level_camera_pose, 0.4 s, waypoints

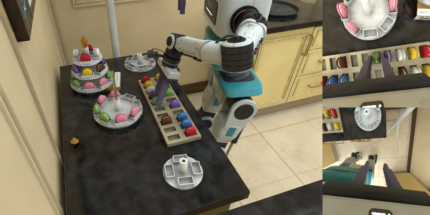R 98 458 1316, 0 100 0, -10 0 99, 50. L -20 673 858, -29 95 -10, -31 1 95, 31. Base. Camera 707, 0 64 77, 100 1 0
R525614579500600500490500599050 L495668465471595490469501595031 B500500500

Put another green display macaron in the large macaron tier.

R525615579 L495667465471595490469500595015
